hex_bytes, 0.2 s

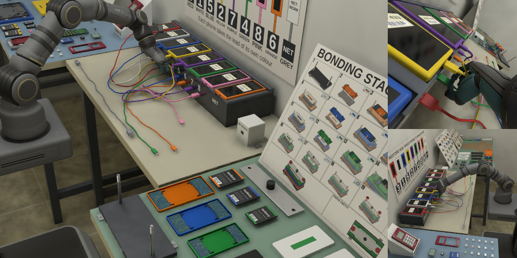R -93 772 1586, 21 97 12, 48 1 -88, 0, tips 15 34 90, 17 47 92, 5 37 57. Base. Camera 802, 1 54 84, 100 -2 0

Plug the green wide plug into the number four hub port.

7F0808801800800800FFF7F17BE81B7F683581C800800817800800800
